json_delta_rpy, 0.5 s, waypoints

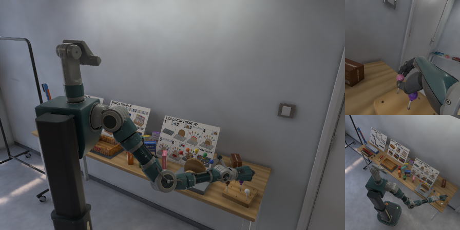R 364 -779 94, 58 -29 -76, 16 -88 45, 17, tips 15 32 124, 23 64 125, 6 64 124, -10 41 57, -22 41 52. Base. Camera -787 -573 884, 92 17 -36, 18 -98 1

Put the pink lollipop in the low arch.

{"arm": {"position": {"x": -4.6, "y": 22.0, "z": 44.3}, "rotation": {"roll": -2.0, "pitch": 1.2, "yaw": 2.3}, "grip": 0.02, "thumb": {"thumb_x": 0.0, "thumb_y": 14.0, "thumb_z": -4.0}, "index": {"index_x": -1.0, "index_y": -7.1, "index_z": -2.0}, "middle": {"middle_x": 0.0, "middle_y": -8.0, "middle_z": -1.9}, "ring": {"ring_x": -0.6, "ring_y": 1.8, "ring_z": -1.3}, "little": {"little_x": 0.1, "little_y": 0.8, "little_z": -0.7}}, "base": {"forward": 0.2, "left": 0.2, "turn_left": 0.0}}
